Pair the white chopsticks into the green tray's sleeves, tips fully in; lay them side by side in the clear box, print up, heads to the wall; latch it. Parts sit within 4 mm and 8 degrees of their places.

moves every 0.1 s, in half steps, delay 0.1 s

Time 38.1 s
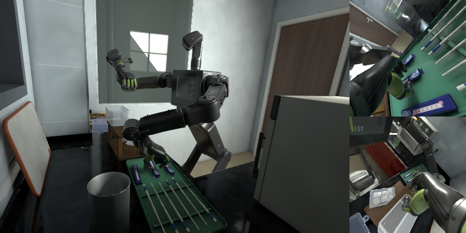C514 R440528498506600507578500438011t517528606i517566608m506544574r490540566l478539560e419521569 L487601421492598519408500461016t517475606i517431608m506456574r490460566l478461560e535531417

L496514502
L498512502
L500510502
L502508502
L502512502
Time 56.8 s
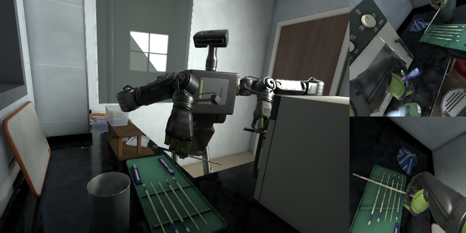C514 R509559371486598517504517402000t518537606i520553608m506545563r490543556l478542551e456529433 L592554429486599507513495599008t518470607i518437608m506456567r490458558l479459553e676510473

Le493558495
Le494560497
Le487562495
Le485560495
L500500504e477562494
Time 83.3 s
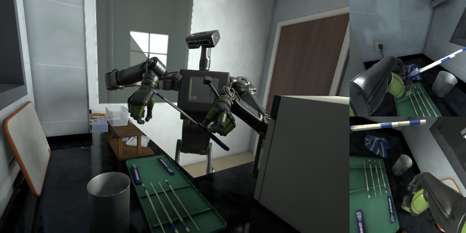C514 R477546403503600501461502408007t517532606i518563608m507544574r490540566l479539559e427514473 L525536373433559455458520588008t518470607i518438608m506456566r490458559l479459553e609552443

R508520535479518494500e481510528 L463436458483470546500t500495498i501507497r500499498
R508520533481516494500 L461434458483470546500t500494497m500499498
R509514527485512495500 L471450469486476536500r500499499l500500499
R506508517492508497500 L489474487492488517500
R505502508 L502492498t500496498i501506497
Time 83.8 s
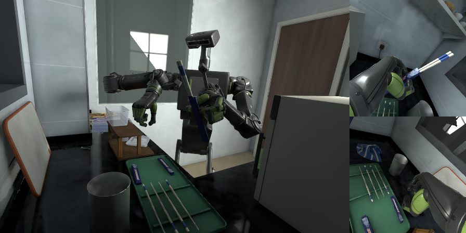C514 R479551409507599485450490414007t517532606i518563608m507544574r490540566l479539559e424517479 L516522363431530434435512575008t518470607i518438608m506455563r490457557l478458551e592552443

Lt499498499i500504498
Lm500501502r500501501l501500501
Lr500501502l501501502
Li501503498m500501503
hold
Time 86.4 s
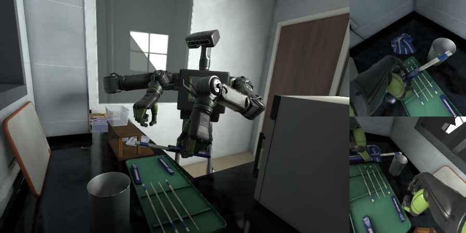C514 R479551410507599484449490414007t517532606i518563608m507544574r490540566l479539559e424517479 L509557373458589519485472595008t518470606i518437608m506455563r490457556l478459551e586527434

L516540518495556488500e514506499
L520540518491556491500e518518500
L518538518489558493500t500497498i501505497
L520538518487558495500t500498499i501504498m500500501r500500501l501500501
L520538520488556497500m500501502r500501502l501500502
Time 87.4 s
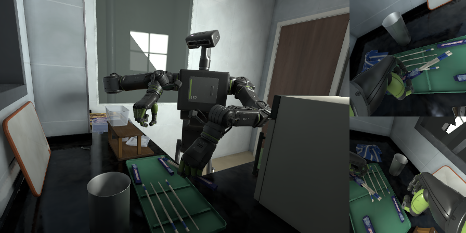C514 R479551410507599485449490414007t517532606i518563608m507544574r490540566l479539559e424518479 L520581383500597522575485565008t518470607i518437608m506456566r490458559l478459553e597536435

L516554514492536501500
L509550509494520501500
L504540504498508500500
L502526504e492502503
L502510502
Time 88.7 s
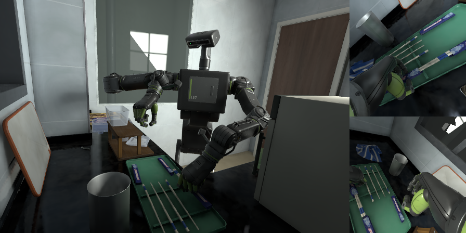C514 R479551410507599485449490414010t517530609i517565612m507544574r490540566l479539559e424517479 L522597385505599515590489542008t518470607i518437608m506456567r490458559l478460553e597542438

Rt500466512i499536508
Rt498472504
Rt498483499i501511498
hold
Rt499497499
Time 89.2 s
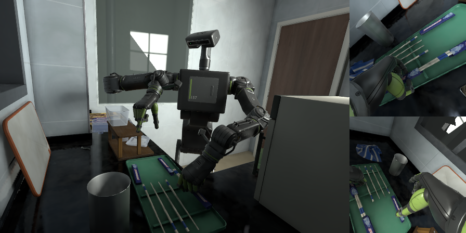C514 R479551410507599485449490414071t516489623i515605624m507544574r490540566l479539559e424517479 L522597385505599515590489542008t518470607i518437608m506456567r490458559l478460553e597542438

hold
Rt500505501i500490502 L502498502
Rt500511501i500482502 L498506500
Rt500515501i500483501 L494516501498500500500
Rt500513500i500488500 L494518501498502500500
Rt500512500i500488500 L496516498498502500500
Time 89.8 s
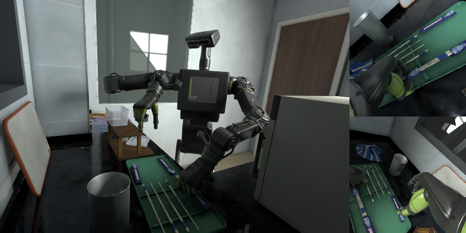C514 R479551410507599485449490414048t515503624i515587625m507544574r490540566l479539559e424517479 L521600384506599515590489541008t518470607i518437608m506456567r490458559l478460553e595543438

Rt500513500i500487500 L498510500
Rt500513500i500488500 L500508502
Rt500511500i500495500
Rt500501500i500499500 Lt499496498
Rt500502499i500494499r500500499 Li500504499m500500499r499500499l501499499
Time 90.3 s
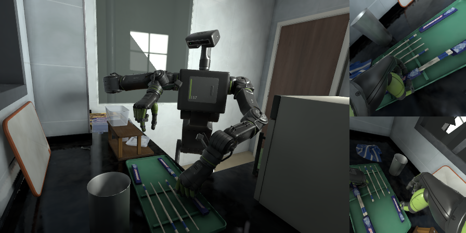C514 R479551410507599484449490414025t515518624i515573625m507544574r490540566l479539559e424517479 L521601384505599514590489541008t518470607i518438607m506456567r490458559l478460553e594544438

Rt500502500i500498500r500500499 Lt499495497m500500498r499499498
Rt500504500r499500500 Li501505499m500500497l500499498
Rt499500500i500501500r500500501 Lt500494497r500499498
Rt500505499i500495499m500500499r500500499l500500499 L504502502500500498500t500496498i501504499r500500499
Rt500502500i500498500m499500500r501500500l501500500 Lt500499500i500501500m500500501r500500501l500500501
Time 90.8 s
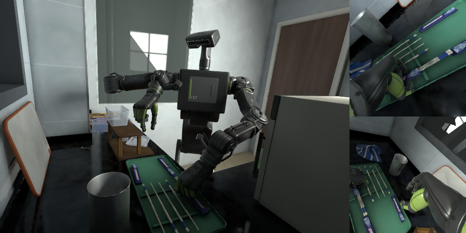C514 R479551410507599485449490414022t515520624i515571625m507544574r490540566l479539559e424517479 L521601384505599514590489541008t518470607i518438607m506456564r490457557l478458552e594544438

Rt500506499i500494499m500500499r500500499l500500499 L502500504t500501500i500499500
Rt500499501i500502501m500500501r500500501l500500501 L502500504500500498500t499504501i499496500r500500501l501500501
Rt500499501i500503501m500500501 Lt499506501i499494500m500500501
Lt499507501i499493500m500501505r500502503l501502503
L502490504t499503499i499496501m500500506r500501504l500501502
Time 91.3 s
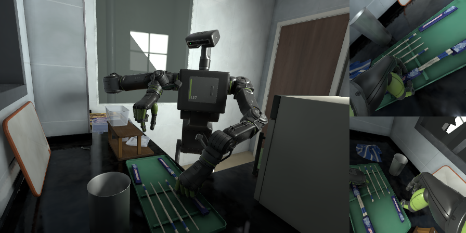C514 R479551410507599485449490414020t515522625i515570626m506543574r490540566l479539560e424517479 L521602384507599514590488541015t517475608i518434607m506456565r490458558l478459553e593544438

L498464504498500498500t500500498m500500506r500500504l501503504
L493444507491498493500m500500505r500500504l501502503
L486454516480496486500r500500502
L478472524474496481500r500500502l500500502
L473482531470496479500r500500502
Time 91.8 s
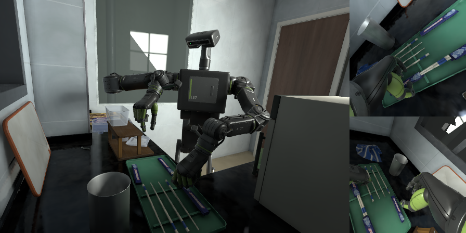C514 R479551410507599485449490414020t515522625i516571626m506544574r490540566l479539560e424517479 L518593387516599502588485545018t517476606i517431608m506457574r490459564l479462558e595540437

L474482539468496481500
L483482564473498493500l500499501
L493478589480502504500r500501501
L501476604485504512500m500500501e545518505
L505476608490506515500e543518508
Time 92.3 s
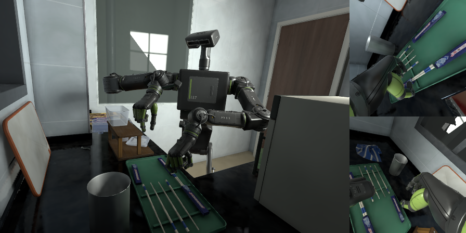C514 R479551410507599485449490414020t515522625i516571626m506544574r490540566l479539560e424518479 L513587405520596479587493549018t517476606i517431608m506457574r490460566l478461559e601542437

L507476610492506517500
R508504497500504502500 L505476610492506519500
R536528480508516503500 L505476610492506519500
R564552461517526504500 L507478606492506517500
R578562454521530506500 L506480598492506515500
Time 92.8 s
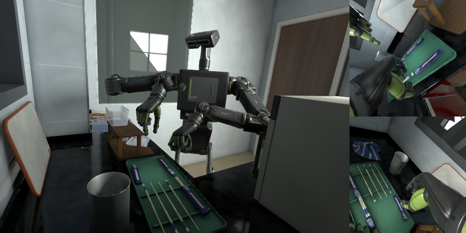C514 R486557406504599490441495420020t515522625i516571626m506544574r490540566l479539560e433521467 L514581434501595469589513543018t517476606i517431608m506457575r490460566l478461559e609550442

R578562454521532506500e607520410 L507482584493506513500e497522514
R576562456519532506500e610498420 L502486560495504509500e495512507
R574562458519532506500e615486430 L501492532498502504500
R574562454519532506500e626500441
R572560454517530506500
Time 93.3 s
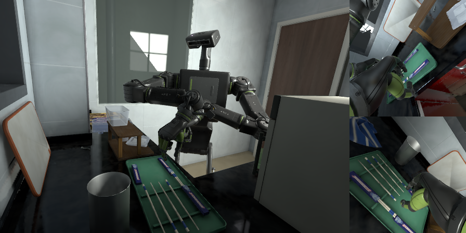C514 R507575394498600510419504441020t515522625i516571626m506544574r490540566l479539560e464522447 L514578447493594466589521540018t517476606i517431608m506457575r490460566l478461559e609554444

R564556461517526504500
R555552468515522505500 L500498502
R540552478508518503500
R519552490502508502500
R506544497500502500500
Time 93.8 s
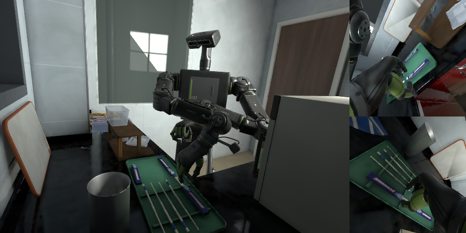C514 R520589387497598522410507458020t515522625i516571626m506544574r490540566l479539560e491528443 L515578447493594466589521540018t517476606i517431608m506457575r490460566l478461559e608554444

R500526500
R498510500
R498502502500502500500
hold
R500498502500500500500
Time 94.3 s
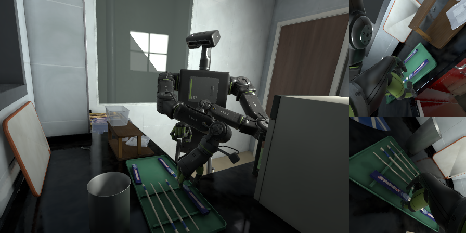C514 R520595386497598522409507459020t515522625i516571626m506544574r490540566l479539560e495531444 L514578447493594466589521540018t517476606i517431608m506457575r490460566l478461559e608554444

R500498502
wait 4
R496498504 L496500502
hold
hold
hold
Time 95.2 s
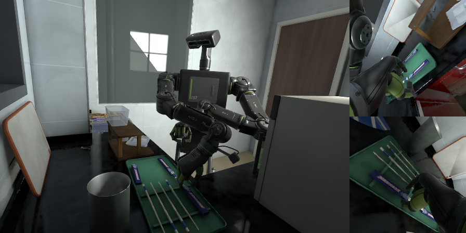C514 R520595386497598522409507458020t515522625i516571626m506544574r490540566l479539560e495531444 L514578447493594466589521540018t517476606i517431608m506457575r490460566l478461559e608554444

R498504504500498500500
R497512506
R495514507500498500500
R497512506
R498510504
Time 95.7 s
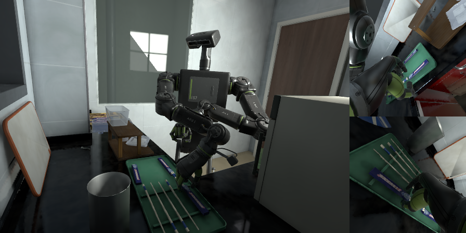C514 R519598387497597522410507457020t515522625i516571626m506544574r490540566l479539560e493533445 L514578447493594466589521540018t517476606i517431608m506457575r490460566l478461559e608554444

R500510504
R500508502
R500508502
Ri500501500
hold
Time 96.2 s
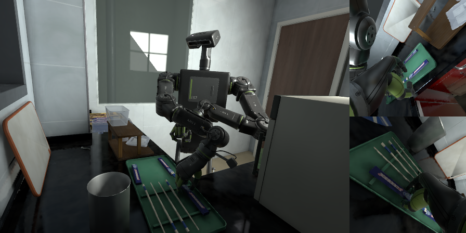C514 R519600387497598521410506457020t515522625i515570626m506544574r490540566l479539560e494534445 L514578448493594466589521540018t517476606i517431608m506457575r490460566l478461559e608554444

hold
R500498504t500507500i500495500
R500492504
R498492504i500494500
Rt500502499i500498499
Rt500506498i501494498m500500499r500500499l500500499
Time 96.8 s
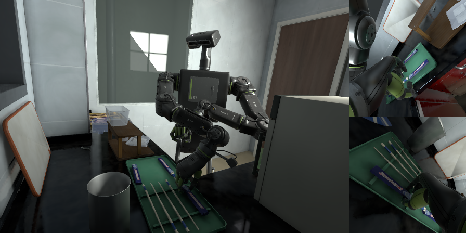C514 R519599387497598522410507457012t515528625i515566626m506544574r490540566l479539560e493534445 L514578447493594466589521540018t517476606i517431608m506457575r490460566l478461559e608554444

R500496502t500511497i501490497m500500497r500500497l501500497
Ri501490498
Rm500500497r500500497
Rt501509498m500500497r500500497l501500497
Rm500500497r500500497
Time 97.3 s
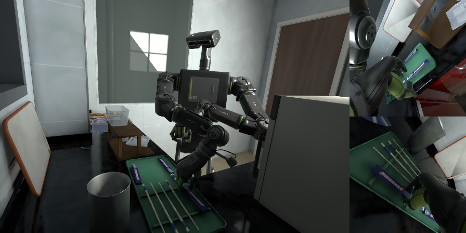C514 R519599387497597522410507457008t515530624i515563625m506544571r490540563l479539557e493533445 L514578447493594466589521540018t517476606i517431608m506457575r490460566l478461559e608554444

Rm500500497r500500497
R500494502m500500497r500500497l500500498
R500482502
R498466502500498500500m500500497r500501497l500500498e491478493
R498440502
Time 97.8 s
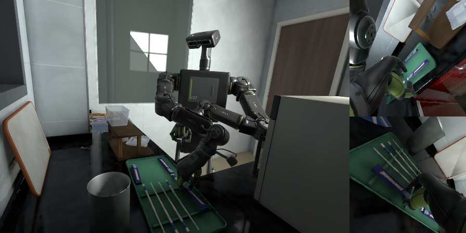C514 R519597387497598522410507457009t515530624i515563625m507544567r491540559l479539553e493533445 L514578447493594466589521540018t517476606i517431608m506457575r490460566l478461559e608554444

R494420505500496500500m500500497l500501499
R482414516502480498500
R467416528504462498500m500501498r499501499l500501499e411446499
R452426537506450497500e394438509
R446438544506444497500e392448521
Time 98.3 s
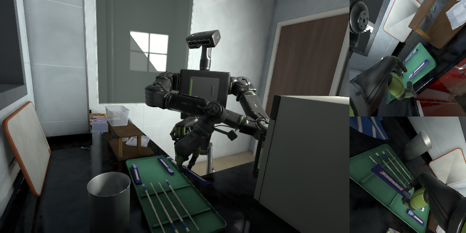C514 R515578390495597522418508443009t515530624i515563625m507544563r490541557l479540552e479522443 L514578447493594466589521540018t517476606i517431608m506457575r490460566l478461559e608554444

R446442546508440497500r500502499l500501499e393460533
R448440544508438497500e400464541
R448440544508438497500e404466546
R448440544508440497500e409470556
R450440543506440499500e420470559
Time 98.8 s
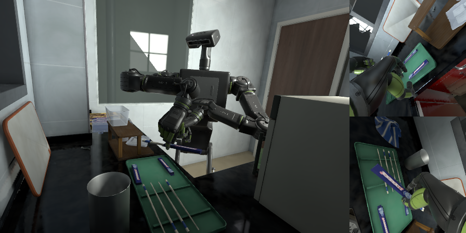C514 R498560402483596521467515407009t515530624i515563625m507545562r490543556l478541551e445508456 L514579447493594466589521540018t517476606i517431608m506457575r490460566l478461559e608554445

R450442543506440501500
R450440543508440501500
R450440543508440501500
R450440543508440501500
R454444541506444501500
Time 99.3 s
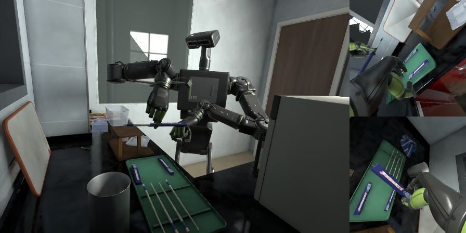C514 R484544413472595514522520405009t515530624i515563625m507545562r490543556l478541551e427503474 L514578447493594466589521540018t517476606i517431608m506457575r490460566l478461559e608554444

R472464525504464502500
hold
hold
hold
hold
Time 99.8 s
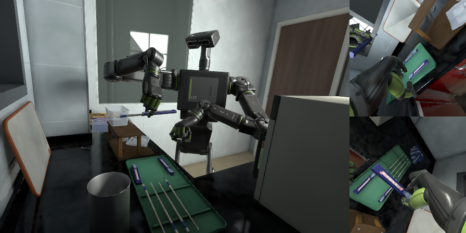C514 R478538417469594510542523412009t515530624i515563625m507545562r490543556l478541551e424502479 L514578447493594466589521540018t517476606i517431608m506457575r490460566l478461559e608554444

hold
L500498504
R502498504
hold
hold
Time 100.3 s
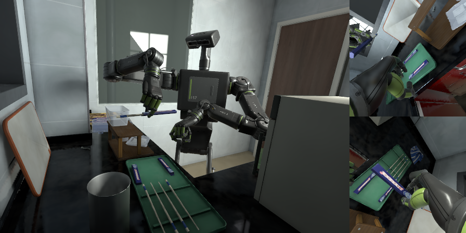C514 R478538418469594510541523412009t515530624i515563625m507545562r490543556l478541551e424502479 L514578448493594466589521540018t517476606i517431608m506457575r490460566l478461559e608554444

B500500499
B499499493
B497497482
B495495469
B493494457
B490492447
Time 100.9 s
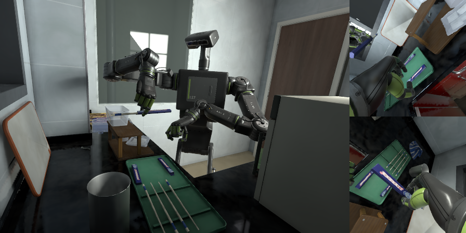C514 R467538426470594513533523409009t515530624i515563625m507545562r490543556l478541551e418502492 L505579453490594467592521532018t517476606i517431608m506457575r490460566l478461559e599554441

B489491438
B488490431
B487490427
B487489425
B487489426
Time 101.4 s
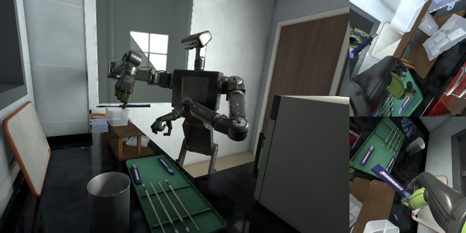C514 R440538458474594520508523403009t515530624i515563625m507545562r490543556l478541551e410502534 L483579474482594470598521507018t517476606i517431608m506457575r490460566l478461559e571554438

B488490430
B489491435
B490492442
B491493452
B493495463
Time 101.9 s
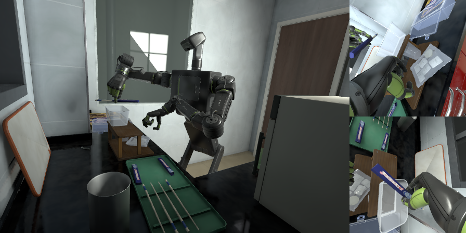C514 R423538491480595526486523404009t515530624i515563625m507545562r490543556l478541551e412502572 L469578496476594475597521484018t517476606i517431608m506457575r490460566l478461559e546554441

B496496474
B498498487
B500497491
B502492479
B503484461
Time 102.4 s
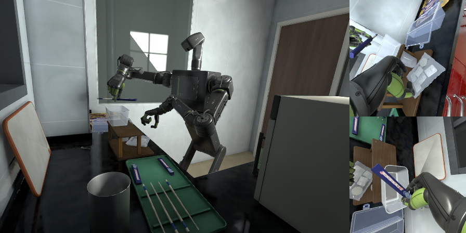C514 R420538500481594527480523405009t515530624i515563625m507545562r490543556l478541551e413502581 L466578502474594477595521478018t517476606i517431608m506457575r490460566l478461559e540554443

B503479448
B503476442
B503477444
R506496499 B502481453
L508496495500500502500 B501488469
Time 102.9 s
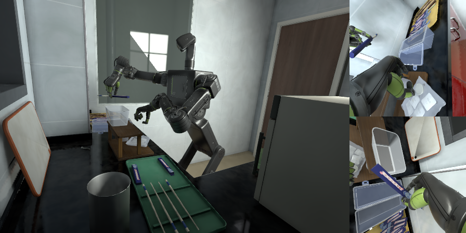C514 R402538535488595530460523411009t515530624i515563625m507545562r490543556l478541551e414502616 L448579528470594483588520458018t517476606i517431608m506457575r490460566l478461559e508554453

hold
L505498493
hold
hold
hold
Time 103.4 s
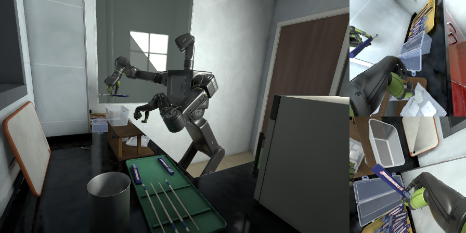C514 R403538537488594531458523412009t515530624i515563625m507545562r490543556l478541551e415502618 L448578529469594484587521456018t517476606i517431608m506457575r490460566l478461559e505554454

hold
hold
hold
L504498498
hold
